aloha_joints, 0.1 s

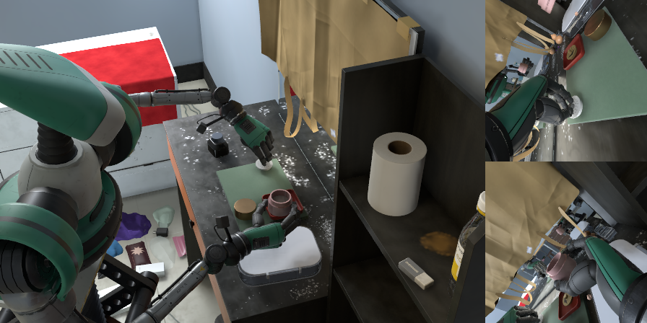R joints 20 0 -56 89 -57 -14 157, 450 249 137, 17 99 1, 99 -17 0, 53, tips 16 13 124, 24 81 125, 6 80 125, -10 43 56, -22 42 51. L joints -39 55 42 93 109 -52 -93, 375 550 46, 35 15 -92, -66 74 -13, 3, tips 14 -37 124, 24 -57 126, 6 -52 125, -10 -40 61, -22 -39 55. Torso joints 239. Camera 560 -886 1181, -13 77 -62, 99 14 -4
[-0.675, 0.961, 0.729, 1.619, 1.903, -0.915, -1.615, 0.03, 0.014, -0.037, 0.124, 0.024, -0.057, 0.126, 0.006, -0.052, 0.125, -0.010, -0.040, 0.061, -0.022, -0.039, 0.055, 0.350, -0.002, -0.973, 1.549, -1.002, -0.240, 2.745, 0.55, 0.016, 0.013, 0.124, 0.024, 0.081, 0.125, 0.006, 0.080, 0.125, -0.010, 0.043, 0.056, -0.022, 0.042, 0.051, 0.239]

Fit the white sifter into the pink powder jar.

[-0.708, 0.970, 0.798, 1.688, 1.884, -0.955, -1.549, 0.00, 0.015, -0.042, 0.123, 0.023, -0.052, 0.124, 0.006, -0.052, 0.125, -0.010, -0.041, 0.060, -0.022, -0.040, 0.055, 0.350, -0.001, -0.972, 1.550, -1.001, -0.240, 2.745, 0.39, 0.020, 0.054, 0.112, 0.021, 0.059, 0.121, 0.006, 0.063, 0.120, -0.010, 0.043, 0.056, -0.021, 0.042, 0.051, 0.239]
